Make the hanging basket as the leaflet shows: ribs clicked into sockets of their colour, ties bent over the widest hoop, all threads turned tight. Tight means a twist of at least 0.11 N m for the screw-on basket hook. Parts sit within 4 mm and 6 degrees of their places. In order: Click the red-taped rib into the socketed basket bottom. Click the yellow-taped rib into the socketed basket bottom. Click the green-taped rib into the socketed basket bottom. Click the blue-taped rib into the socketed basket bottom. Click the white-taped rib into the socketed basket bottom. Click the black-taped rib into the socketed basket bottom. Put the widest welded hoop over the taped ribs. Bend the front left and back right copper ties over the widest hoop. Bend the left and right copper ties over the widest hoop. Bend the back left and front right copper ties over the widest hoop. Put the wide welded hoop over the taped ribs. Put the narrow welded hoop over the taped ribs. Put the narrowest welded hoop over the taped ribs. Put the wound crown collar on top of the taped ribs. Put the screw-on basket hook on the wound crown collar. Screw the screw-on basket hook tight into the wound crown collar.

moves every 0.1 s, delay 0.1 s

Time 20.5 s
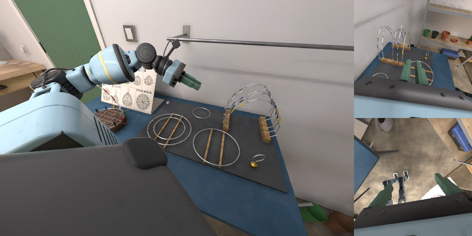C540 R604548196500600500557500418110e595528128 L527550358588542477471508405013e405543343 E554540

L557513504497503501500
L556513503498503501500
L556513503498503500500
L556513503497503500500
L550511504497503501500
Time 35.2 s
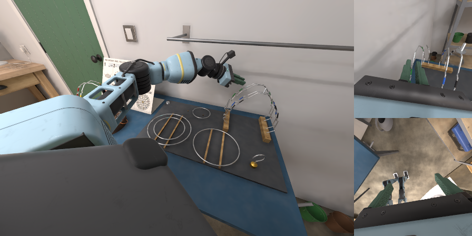C540 R604548196500600500557500418110e595529128 L586561393593536503490533406013e465539356 E554540

L511506500
L523513499
L528515498
L524512500
L514506501
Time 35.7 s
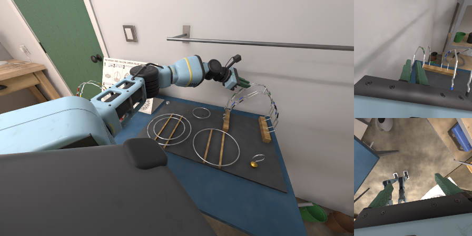C540 R604549196500600500557500418110e595529127 L594565393593536502490533406013e473542355 E554540

hold
hold
hold
L500500500500500500487
hold
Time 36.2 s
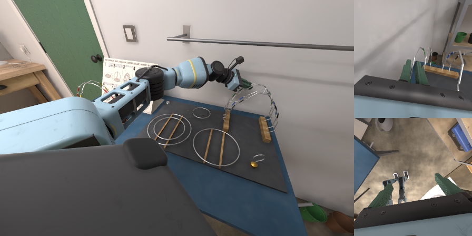C540 R604548196500600500557500418110e595529128 L597566393593536503490533406013e478543353 E554540

hold
hold
L500498500
L500487500
L498476500
L488473504
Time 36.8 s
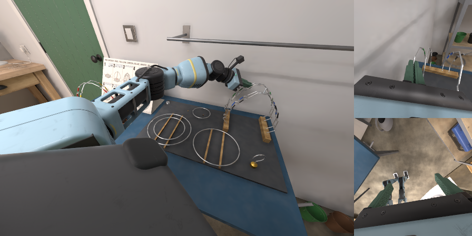C540 R604548196500600500557500418110e595529127 L597565393593536502490533406002e478542353 E554540

L474479510
L460487517
L451495519
L447499521
L447500521
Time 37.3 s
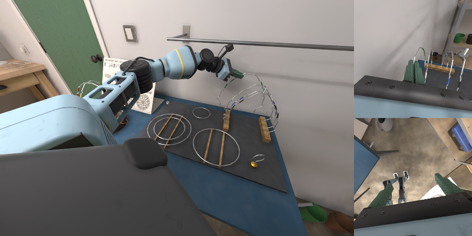C540 R604548196500600500557500418110e595529127 L581555399593536503491533406002e464538356 E554540

L447500521
L447500521
L447499521
L448499520
L448498515500499500500
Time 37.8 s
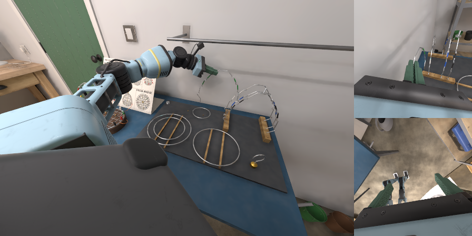C540 R604548196500600500557500418110e595529127 L553555411593536503490533406002e444540357 E554540

L448495508500497500500
L451488492500494500500
L455483477500492500500
L457482469500491500500
R500500500 L458482468500490500500
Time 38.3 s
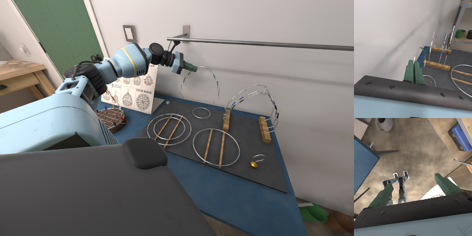C540 R604548196500600500557500418110e595529127 L526551411593536511498533406002e420541351 E554540

L458483469500490500500
L457483469500491500500
L457482469500491500500
L457482469499490500500
L457482469499490500500
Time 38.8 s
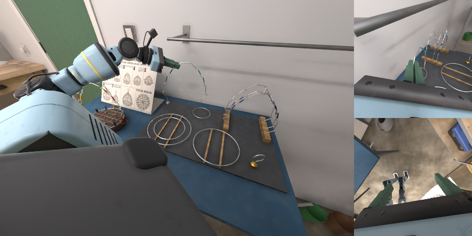C540 R604548196500600500557500418110e595529128 L503541394589535528516533407002e395547335 E554540

L457482469500490501500e473511466
L456481469500490501500e476510465
L456482469499490500500e479510465
L457482469500491500500e481512465
L457483469500491500500e484510465
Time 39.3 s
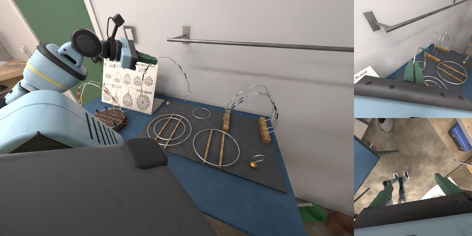C540 R604549196500600500557500418110e595529128 L480531377582535544533533412002e381554316 E554540

L455482470500491500500
L453484472499491500500
L450487475499492500500
L448490478500493500500
L446494483500494500500
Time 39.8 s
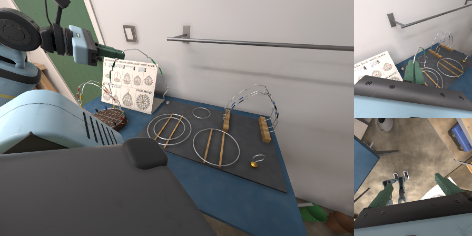C540 R604549196500600500557500418110e595529128 L455523362574536557548533418002e374561297 E554540

L444497487499495500500e497512470
L443499489500496500500e497507467
L443500490500496501500
L443500492500496500500
L444500497500497500500
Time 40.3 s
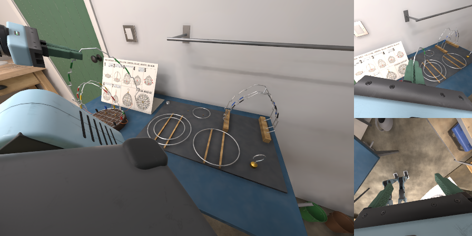C540 R604549196500600500557500418110e595529128 L425521355568536564555533424002e372567281 E554540

L450501513500497500500
L459500530
L469501544
L477505549
L485518539500499500500
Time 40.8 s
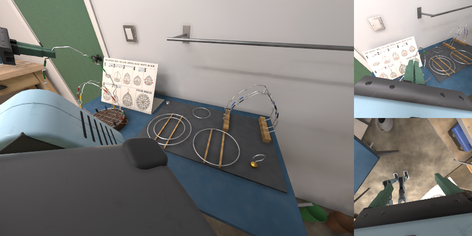C540 R604548196500600500557500418110e595529128 L400521365565536567558533426002e372565284 E554540

L492532525
L496542512
L499544504
L500540501
L501532500
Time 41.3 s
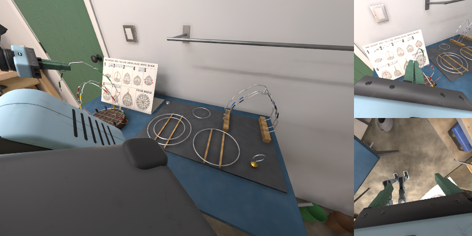C540 R604548196500600500557500418110e595529128 L396538377565535568559533426002e375573286 E554540

L501518500
hold
L500500500
hold
hold
hold
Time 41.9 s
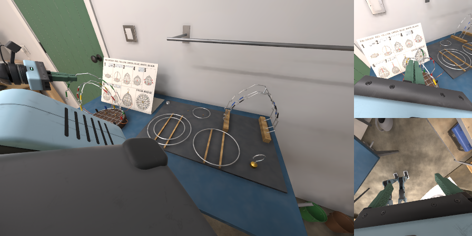C540 R604548196500600500557500418110e595528128 L396547377565536567559533426002e377579284 E554540

hold
L502503500500502498500
L503507501501504497500
L502507501501503497500
L501506501
L500505500
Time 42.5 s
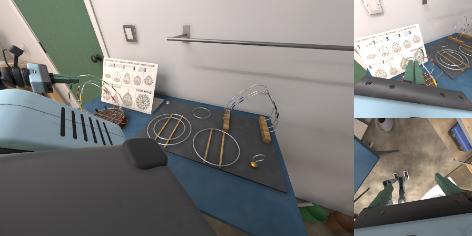C540 R604548196500600500557500418110e595529127 L397549377568533565557531424002e378581285 E554540

L499505500
L500508500
L500512500e501504494
L500513500499500501500
L500513499499500502500
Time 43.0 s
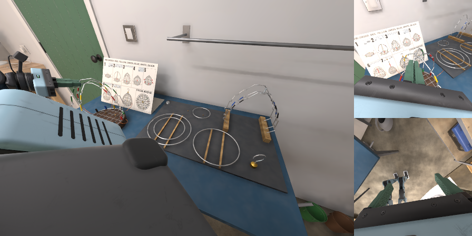C540 R604548196500600500557500418110e595528128 L397554377568533565557531424002e379582283 E554540

L500512500499500503500
L499513500498500503500
L500514501
hold
hold
L500505501498500501500
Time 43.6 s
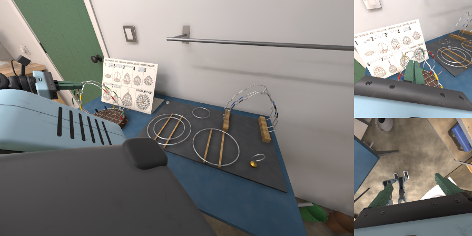C540 R604548196500600500557500418110e595528128 L397555377567533566557533425002e379584282 E554540

L500498501498500499500
L500497501499501499500
hold
hold
hold
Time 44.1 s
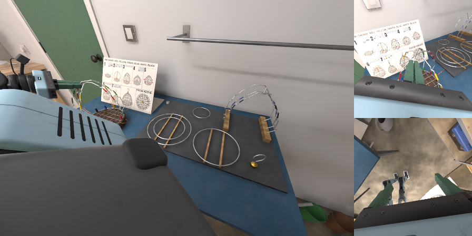C540 R604548196500600500557500418110e595528128 L397555377568533565557532424002e379583282 E554540

hold
L500499500500500500512
hold
hold
hold
L498499498
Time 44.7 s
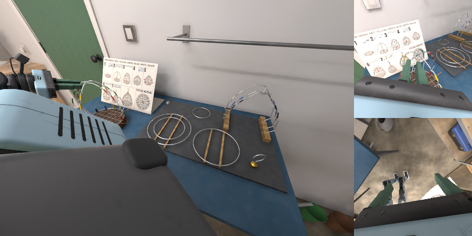C540 R604548196500600500557500418110e595528128 L397554377568533565557532424014e379583282 E554540

L489495490
L484490481
L501484478500502500500
L525481480500504500500
L542481485500505500500
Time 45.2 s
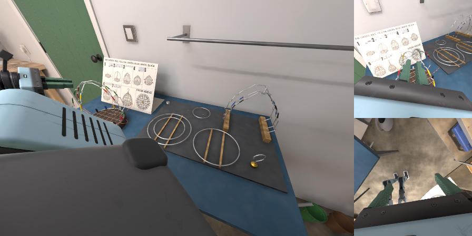C540 R604548196500600500557500418110e595528128 L396549369569533564555532423014e378582280 E554540

L550482490500506500500
L553483492500506500500
L554484493500506500500
L554484492500506500500
L553483492500506500500
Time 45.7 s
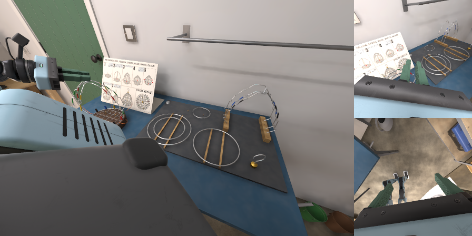C540 R604548196500600500557500418110e595528128 L423540364575534556547532418014e378580281 E554540

L552483492500506500500
L553483493500506500500
L553483493500506500500e497481524
L554484493500506500500e498477527
L554488494500506500500e500477529
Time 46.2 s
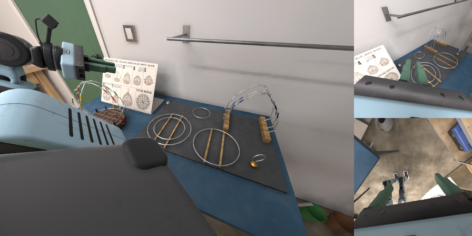C540 R604548196500600500557500418110e595529128 L451531359581534548538532413014e376573292 E554540

L555492496500506500500e503478532
L556498499500506500500e506477533
L556503502500506500500
L554509505500506499500
L553514507501506499500
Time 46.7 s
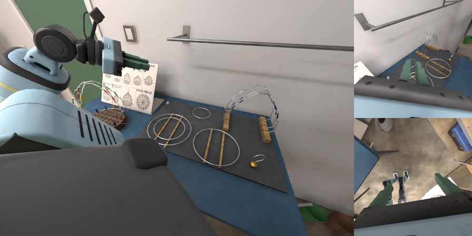C540 R604549196500600500557500418110e595529128 L481530358585535538528531409014e379560309 E554540

L553516508501506500500
L553516508500506500500
L552516509500505500500
L552517509500505500500
L552517509500506500500
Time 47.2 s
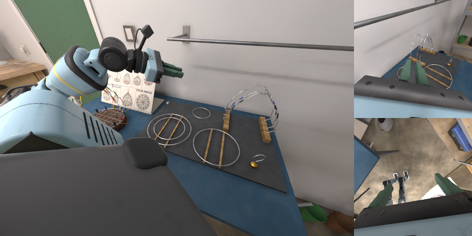C540 R604549196500600500557500418110e595529128 L510539361589535529518531407014e389551328 E554540

L552517509500506500500
L552517509500505500500
L552517509501505500500
L552516509501505501500
Re500499500 L552516510500506501500e546492523
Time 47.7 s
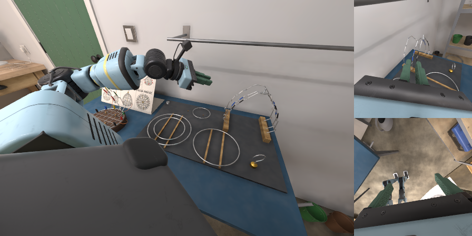C540 R604549196500600500557500418110e595529128 L538548365592535518507531405014e409542345 E554540

L552516510500506500500e548496520
Re500501500 L552518510500505500500e549493517
L551516509500505500500
L549514509500505500500
L541513508501504500500
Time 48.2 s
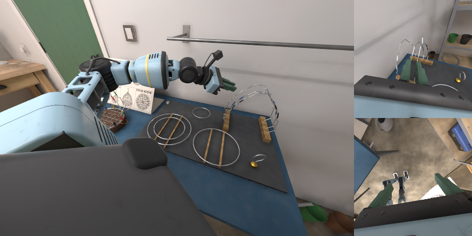C540 R604548196500600500557500418110e595528128 L566557368593536507496530405014e435537355 E554540

L530509507501503500500
L515505505
hold
L500499502
hold
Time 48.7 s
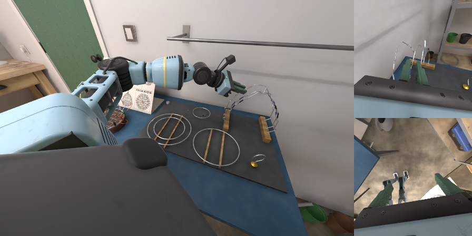C540 R604548196500600500557500418110e595528128 L576560370593536504492531405014e448537357 E554540

hold
hold
hold
L511506500e512496501
L523512500e524495500
L527513500
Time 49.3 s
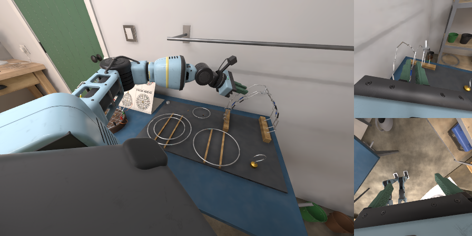C540 R604548196500600500557500418110e595528128 L580562371593536504492531405014e451536357 E554540

L523511501
L513506501
hold
hold
hold
L500500500500500500487
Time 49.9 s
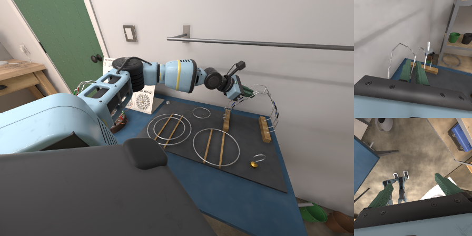C540 R604548196500600500557500418110e595528128 L587566371593536504492531405014e460537357 E554540

hold
hold
hold
L500498500
L500488499
L498477500
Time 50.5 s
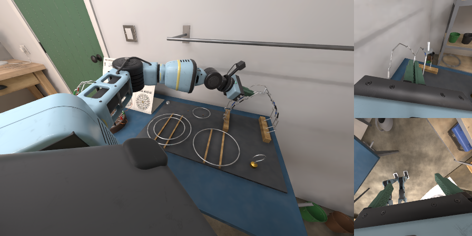C540 R604548196500600500557500418110e595528128 L587565371593536504492531405002e460537357 E554540

L489474504
L476478509
L462488515
L453495519
L449500520
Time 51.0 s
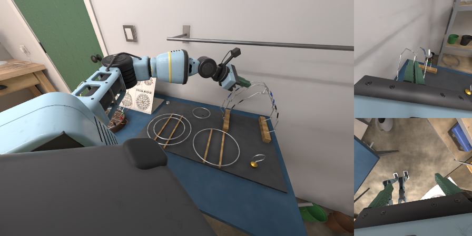C540 R604548196500600500557500418110e595528128 L578555374593536505493531405002e451534357 E554540

L448499520
L449500520
L449500520
L449499520
L449499520500501500500
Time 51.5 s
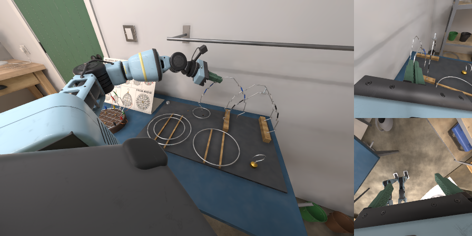C540 R604548196500600500557500418110e595528127 L551555385593536505493531405002e428540354 E554540

L450498517500502500500
L455494509500504500500
L475483486500509500500
L496473464500514500500
L507469452500517500500
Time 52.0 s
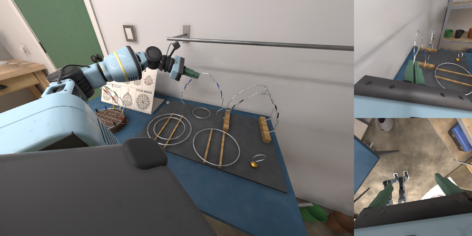C540 R604548196500600500557500418110e595528127 L528551390593536499487531406002e413542347 E554540

L508468450500518500500
L507468450500518500500
L506468450500518500500
L506468451500518500500
L506468451500518500500
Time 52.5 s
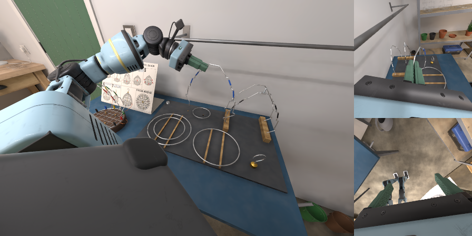C540 R604548196500600500557500418110e595528128 L531534364588536469458531415002e416539349 E554540

L505468451500518500500
L504468452500518500500
L504469453500518500500
L504471455499517500500
L504475463499514500500e522490505
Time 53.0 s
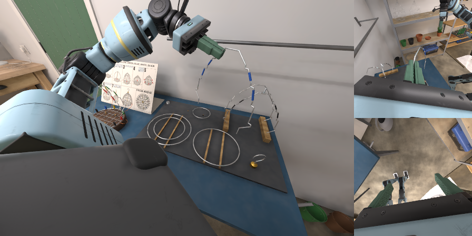C540 R604548196500600500557500418110e595528128 L533517338573537442432531434002e426532352 E554540

L503481472500510499500
L501490485500505499500
L500496495500502500500
L500500500
hold
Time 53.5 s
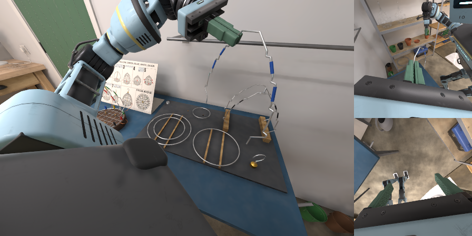C540 R604548196500600500557500418110e595528128 L534509326563536432423531445002e433528354 E554540

hold
hold
hold
B500502501
B500506503
B500510504
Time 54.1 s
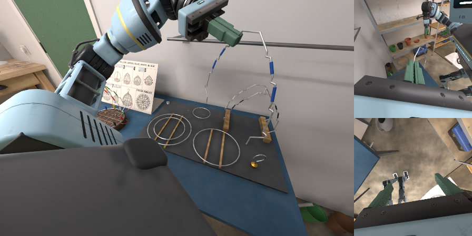C540 R604548196500600500557500418110e595528127 L534509326563536432423531445002e433528354 E554540

B500513505
B499515507
B499518508
B499521509
B499524510
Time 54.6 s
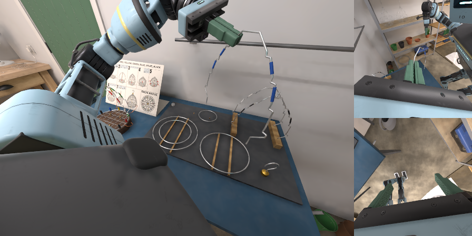C540 R604548196500600500557500418110e595528128 L534509326563536432423531445002e433528354 E554540

B499526511
B499528512
B499530513
B499532514
B499534515
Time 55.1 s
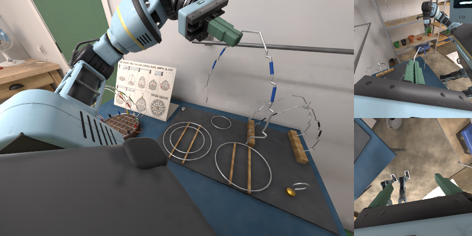C540 R604548196500600500557500418110e596528126 L534509326563536432423531445002e435528353 E554540

B499536515
B498537516
B498538516
B498539517
B499540517
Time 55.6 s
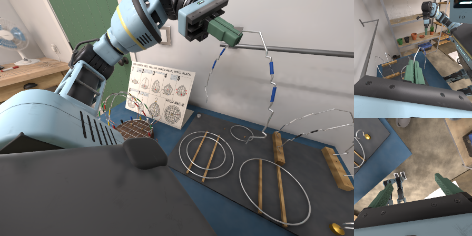C540 R604548196500600500557500418110e596528125 L534509326563536432423531445002e435528352 E554540

B499540517
B498540517
B498540517
B498540517
B498539517
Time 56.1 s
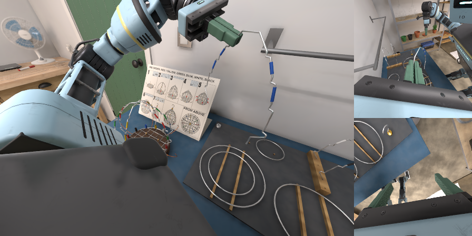C540 R604548196500600500557500418110e595528128 L534509326563536432423531445002e433528354 E554540

B498538516
B499537516
B499536515
B499534515
B499532514
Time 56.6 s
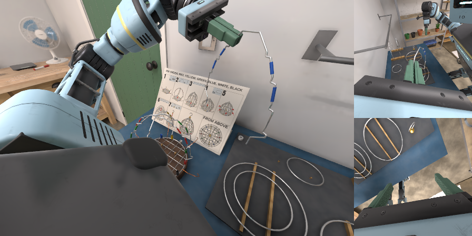C540 R604548196500600500557500418110e596528125 L534509326563536432423531445002e435528352 E554540

B499530513
B499528512
B499525511
B499523510
B499520508
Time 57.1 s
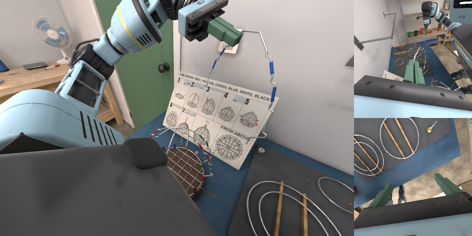C540 R604548196500600500557500418110e596528126 L534509326563536432423531445002e435528353 E554540

B499518507
B499515506
B500512505
B500508504
B500505503
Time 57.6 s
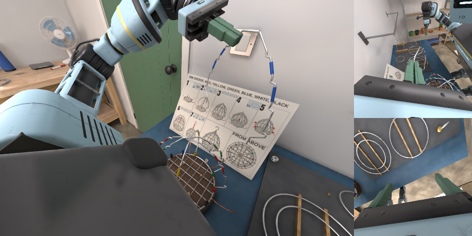C540 R604548196500600500557500418110e595528127 L534509326563536431423531445002e433528354 E554540

hold
hold
hold
L500500500
hold
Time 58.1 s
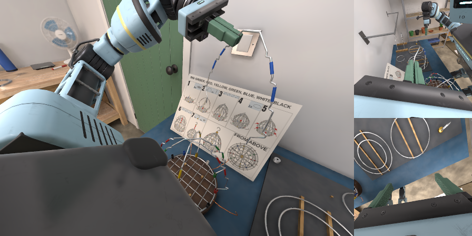C540 R604548196500600500557500418110e595528128 L534509326563536432423531445002e433528354 E554540

hold
hold
hold
L503508487500505500500
L505517473500510500500
L505525462500514500500
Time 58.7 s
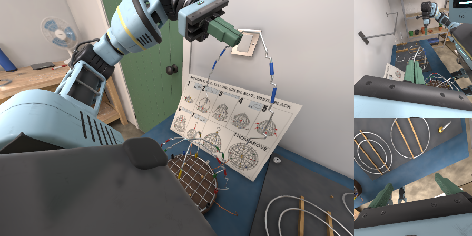C540 R604548196500600500557500418110e595528128 L535510324562536430421531447002e434528354 E554540

L500526459500515500500
L481520466500512500500
L460512479500507500500
L448508490
L449509495500501500500
